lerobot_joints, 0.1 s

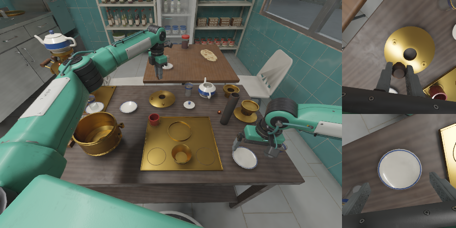R joints 104 49 -114 122 -90 74 -113, 478 -209 787, 1 0 -100, -8 100 0, 110. L joints 90 26 -82 50 85 -96 166, 785 270 867, -1 0 -100, -63 -78 1, 24. Torso joints 483. Base. Head 15 46. Camera 134 21 1275, 67 18 -72, 26 -96 0
{"right_j1.pos": 103.8, "right_j2.pos": 48.8, "right_j3.pos": -114.0, "right_j4.pos": 122.4, "right_j5.pos": -90.1, "right_j6.pos": 73.8, "right_j7.pos": -113.0, "right_grip.pos": 100, "left_j1.pos": 89.6, "left_j2.pos": 25.6, "left_j3.pos": -81.9, "left_j4.pos": 50.3, "left_j5.pos": 84.9, "left_j6.pos": -96.3, "left_j7.pos": 165.6, "left_grip.pos": 22, "t1.pos": 482.7, "forward.pos": 0.0, "left.pos": 0.0, "turn_left.pos": 0.0, "pan.pos": 15.3, "tilt.pos": 45.9}

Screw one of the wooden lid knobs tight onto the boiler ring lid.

{"right_j1.pos": 103.8, "right_j2.pos": 48.8, "right_j3.pos": -114.0, "right_j4.pos": 122.4, "right_j5.pos": -90.1, "right_j6.pos": 73.8, "right_j7.pos": -113.0, "right_grip.pos": 100, "left_j1.pos": 86.3, "left_j2.pos": 21.9, "left_j3.pos": -81.8, "left_j4.pos": 41.9, "left_j5.pos": 82.6, "left_j6.pos": -92.0, "left_j7.pos": 164.3, "left_grip.pos": 11, "t1.pos": 482.7, "forward.pos": 0.1, "left.pos": 0.0, "turn_left.pos": 0.0, "pan.pos": 15.3, "tilt.pos": 45.9}
